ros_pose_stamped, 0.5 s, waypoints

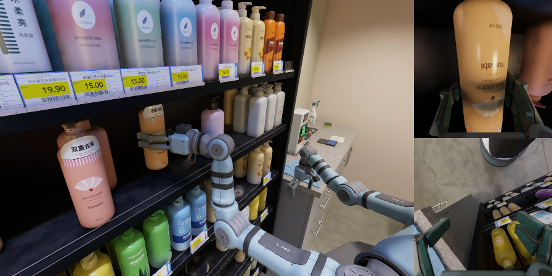R 553 -211 927, 0 0 -100, 0 100 0, 120. L 534 515 1371, 70 71 0, -71 70 0, 70. Camera -61 560 1598, 86 -34 -39, -37 -93 -1
right_pose: {position: {x: 0.5530, y: -0.2108, z: 0.9265}, orientation: {x: 0.000, y: -1.000, z: 0.001, w: 0.001}}
right_gripper: {position: 0.1200}
left_pose: {position: {x: 0.5335, y: 0.5148, z: 1.3713}, orientation: {x: -0.274, y: 0.653, z: 0.273, w: 0.651}}
left_gripper: {position: 0.0695}

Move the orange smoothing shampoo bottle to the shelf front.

right_pose: {position: {x: 0.5520, y: -0.2120, z: 0.9269}, orientation: {x: 0.000, y: -1.000, z: 0.000, w: 0.000}}
left_pose: {position: {x: 0.4985, y: 0.4554, z: 1.3732}, orientation: {x: -0.274, y: 0.652, z: 0.274, w: 0.652}}
left_gripper: {position: 0.0602}
